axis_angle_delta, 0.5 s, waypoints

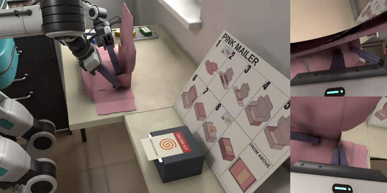R 475 -99 28, 57 0 -82, 1 -100 0, 3. L 500 7 18, 16 -71 -68, -15 -70 70, 0. Base. Camera 337 -970 607, 22 78 -59, 96 -27 1

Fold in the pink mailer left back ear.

right position: 0.0 0.0 -2.5; rotation: 0.00 -0.98 0.19 0.8; gripper: 0.0
left position: -0.3 0.8 -0.3; rotation: 0.99 0.04 0.16 3.2; gripper: 0.0
base: 0.0 0.0 0.0
